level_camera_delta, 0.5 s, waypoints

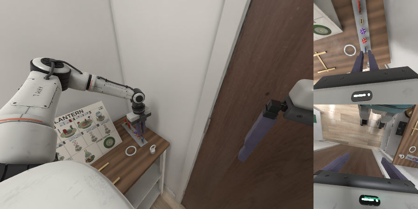R 244 214 92, 0 100 0, -77 0 64, 128. L -95 494 457, 0 100 0, 75 0 66, 18. Base. Head 40 32. Camera 590, 0 53 85, 100 0 0

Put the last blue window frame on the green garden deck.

R500500500 L500551500500501500500 E500500
